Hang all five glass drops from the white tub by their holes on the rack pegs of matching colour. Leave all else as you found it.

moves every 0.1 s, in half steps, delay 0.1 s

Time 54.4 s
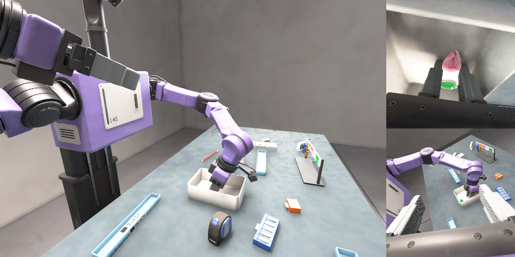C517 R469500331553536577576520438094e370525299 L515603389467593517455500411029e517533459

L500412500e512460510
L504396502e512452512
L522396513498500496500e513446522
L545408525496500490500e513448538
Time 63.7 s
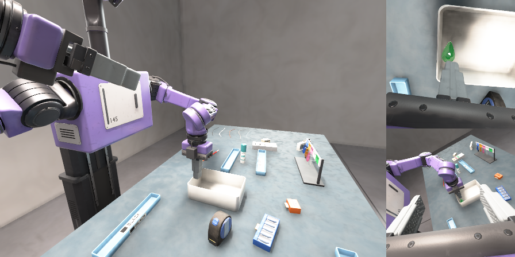C517 R469500332553536577576520438094e370525299 L503588393500600500586500449000e516542476

L498536502500494500500
L498556502500494500500
L500558502
L498552502
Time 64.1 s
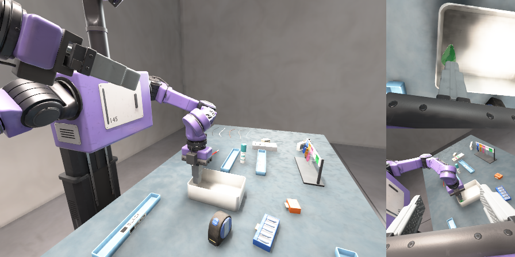C517 R469500331553536577576520438094e370525299 L503597394500600500588500452000e514546477

L500540500
L500528500
L500520500
hold
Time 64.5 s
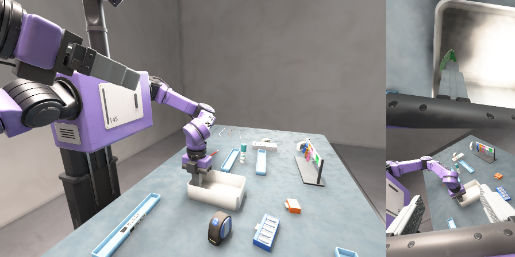C517 R469500331553536577576520438094e370525299 L503602394500600500588500452000e513549477

L500504500
L508504498
L516504495
L522504491
L524504489
